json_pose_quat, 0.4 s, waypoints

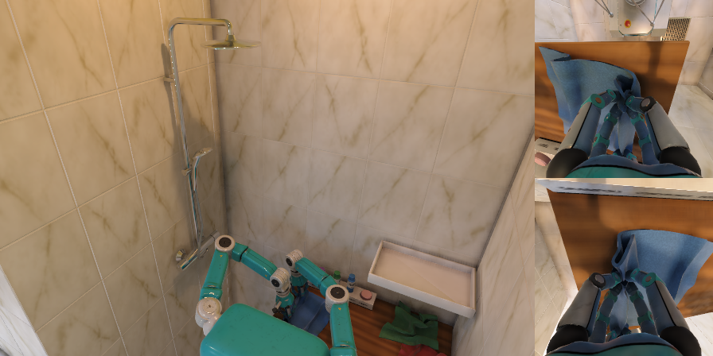R 490 55 46, 0 -19 -98, -70 -70 14, 7, tips 0 -9 124, 11 0 124, 0 11 124, -12 0 124. L 351 59 45, 1 -22 -98, -70 70 -16, 5, tips 0 7 124, 13 0 125, 0 -11 124, -13 0 124. Base. Camera -615 -357 1357, 77 42 -49, 47 -88 0
{"right": {"position": [0.490, 0.055, 0.046], "rotation": [0.090, 0.920, -0.379, 0.036], "gripper": 0.007, "thumb": [0.000, -0.009, 0.124], "index": [0.011, 0.000, 0.124], "middle": [0.000, 0.011, 0.124], "ring": [-0.012, 0.000, 0.124]}, "left": {"position": [0.351, 0.059, 0.045], "rotation": [0.037, 0.375, -0.921, 0.102], "gripper": 0.005, "thumb": [0.000, 0.007, 0.124], "index": [0.013, 0.000, 0.125], "middle": [0.000, -0.011, 0.124], "ring": [-0.013, 0.000, 0.124]}, "base": [0.000, 0.000, 0.000]}

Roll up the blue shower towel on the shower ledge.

{"right": {"position": [0.490, 0.058, 0.046], "rotation": [0.072, 0.922, -0.380, 0.031], "gripper": 0.000, "thumb": [0.000, 0.005, 0.116], "index": [-0.009, 0.000, 0.112], "middle": [0.000, -0.009, 0.112], "ring": [0.009, 0.000, 0.112]}, "left": {"position": [0.351, 0.062, 0.045], "rotation": [0.033, 0.376, -0.922, 0.088], "gripper": 0.000, "thumb": [0.000, -0.008, 0.115], "index": [-0.008, 0.000, 0.113], "middle": [0.000, 0.007, 0.112], "ring": [0.007, 0.000, 0.113]}}
